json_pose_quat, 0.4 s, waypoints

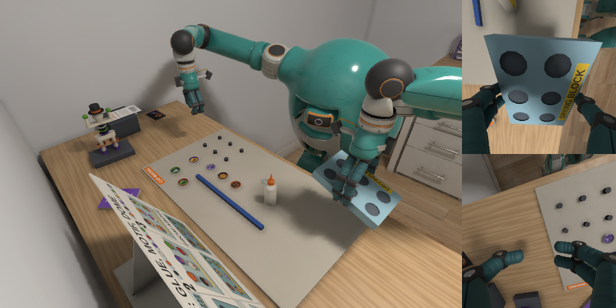R 423 -322 118, -1 0 -100, 24 97 0, 42, tips 0 -30 130, 12 29 130, -12 29 131. L 396 278 141, -1 0 -100, -100 0 1, 106, tips 0 62 146, 12 -61 147, -12 -60 147. Base. Camera 880 442 557, -51 -63 -59, -75 66 -5
{"right": {"position": [0.423, -0.322, 0.118], "rotation": [0.006, -0.123, -0.992, 0.000], "gripper": 0.042, "thumb": [0.000, -0.030, 0.130], "index": [0.012, 0.029, 0.130], "middle": [-0.012, 0.029, 0.131]}, "left": {"position": [0.396, 0.278, 0.141], "rotation": [0.004, 0.708, -0.706, -0.001], "gripper": 0.106, "thumb": [0.000, 0.062, 0.146], "index": [0.012, -0.061, 0.147], "middle": [-0.012, -0.060, 0.147]}, "base": [0.000, 0.000, 0.000]}

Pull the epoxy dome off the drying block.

{"right": {"middle": [-0.012, 0.028, 0.131]}, "left": {"position": [0.395, 0.308, 0.143], "rotation": [0.002, 0.709, -0.705, -0.002], "gripper": 0.091, "thumb": [0.000, 0.034, 0.147], "index": [0.012, -0.037, 0.148], "middle": [-0.012, -0.036, 0.148]}}
